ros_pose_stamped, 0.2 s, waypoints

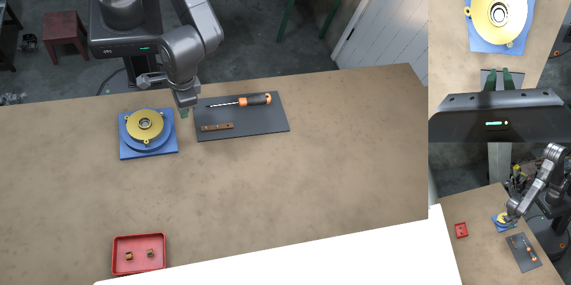R 531 153 83, 0 0 -100, -98 -18 0, 15. Base. Camera 986 120 750, -46 13 -88, 18 98 6
pose: {position: {x: 0.5308, y: 0.1529, z: 0.0827}, orientation: {x: 0.767, y: -0.642, z: 0.001, w: 0.002}}
gripper: {position: 0.0148}
base: {forward: 0.0000, left: 0.0000, turn_left: 0.000}

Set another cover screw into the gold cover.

pose: {position: {x: 0.5375, y: 0.1779, z: 0.0774}, orientation: {x: 0.897, y: -0.443, z: 0.000, w: 0.001}}
base: {forward: -0.0001, left: -0.0001, turn_left: 0.000}
